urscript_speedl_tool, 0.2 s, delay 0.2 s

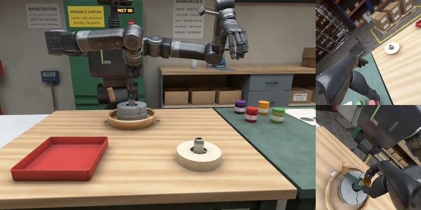R -119 158 873, 0 100 0, -16 0 99, 24, tips 14 26 124, 24 64 125, 6 65 125, -10 42 56, -22 42 51. L 268 29 808, 0 100 0, -11 0 99, 96, tips 15 12 123, 21 -106 124, 4 -106 125, -13 -107 122, -28 -104 102. Camera 326, 0 27 96, 100 0 0

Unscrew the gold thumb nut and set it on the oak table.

speedl(in_tool([0.188, -0.008, -0.105, 0.01, 0.01, 0.48]), a=5) # right
rq_move(232) # right
set_thumb([0.001, 0.019, -0.006]) # right
set_index([-0.001, -0.006, 0.002]) # right
set_middle([0.001, -0.007, -0.004]) # right
set_ring([0.001, 0.005, 0.001]) # right
set_little([0.000, 0.000, 0.000]) # right
speedl(in_tool([0.000, 0.000, 0.000, 0.00, 0.00, 0.00]), a=5) # left
rq_move(0) # left
set_thumb([0.000, 0.000, 0.000]) # left
set_index([0.000, 0.000, 0.000]) # left
set_middle([0.000, 0.000, 0.000]) # left
set_ring([0.000, 0.000, 0.000]) # left
set_little([0.000, 0.000, 0.000]) # left
